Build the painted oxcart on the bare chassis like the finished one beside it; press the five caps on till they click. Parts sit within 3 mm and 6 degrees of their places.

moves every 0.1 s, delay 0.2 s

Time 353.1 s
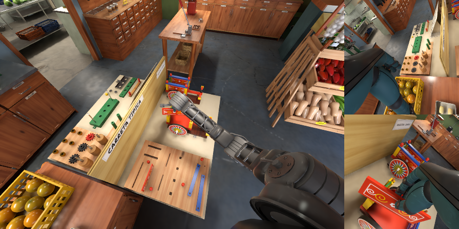C555 R509664381500600500506500600001t515539624i525555625m506555625r490543555e577638300 L387564201500600501533501406096t515512623i521394624m504394625r487393622e418577117 E452555

R530502542501512499500
R521509529500509499500
R511515515501506500500
R504512505501503500500
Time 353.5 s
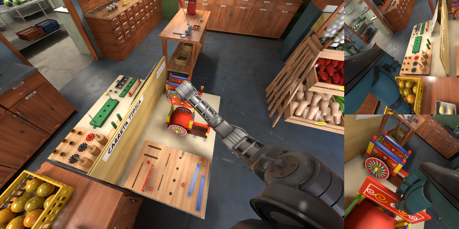C555 R523664400500600500526500597001t515539624i525555625m506555625r490543555e575633307 L387564202500600501533501406096t515512623i521394624m504394625r487393622e418577117 E452555

R501505501
hold
hold
hold
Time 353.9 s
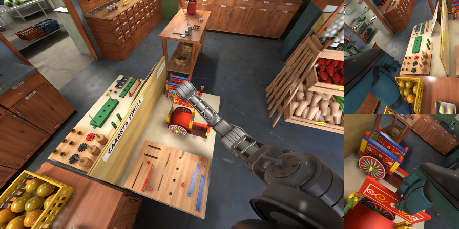C555 R524668403500600500530500595001t515539624i525555625m506555625r490543555e574633308 L387564202500600501533501406096t515512623i521394624m504394625r487393622e418577117 E452555

hold
R499501499502501497500
R499502498503501495500
R499504499502501496500
R500506500t504519493i497489496
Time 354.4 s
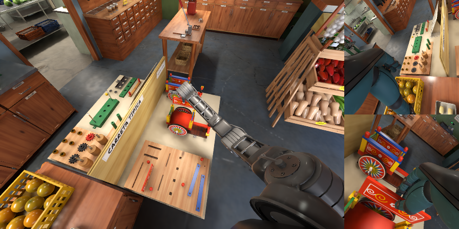C555 R524669402503600502531497595001t515539624i525555625m506555625r490543555e573633307 L387564202500600501533501406096t515512623i521394624m504394625r487393622e418577117 E452555

R500509500
R500511500
R500511500
R500510500
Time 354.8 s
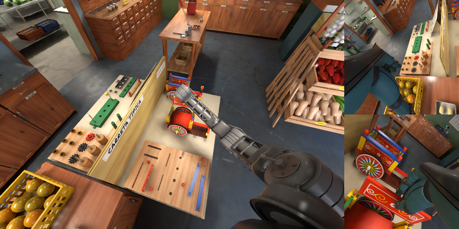C555 R524671402506600503531495595001t516539624i525555625m506555625r490543555e573633307 L387564202500600501533501406096t515512623i521394624m504394625r487393622e418577117 E452555

R500509500
R500507500
R500506500
R500505500
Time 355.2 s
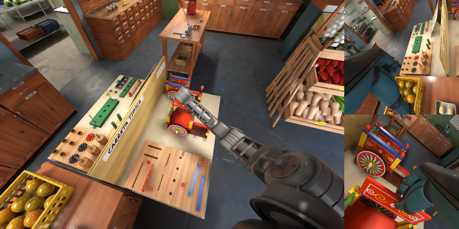C555 R524676402505600503531495595001t516539625i525554625m506555625r490543555e572634306 L387564202500600501533501406096t515512623i521394624m504394625r487393622e418577117 E452555

R500503500
hold
hold
R500509501
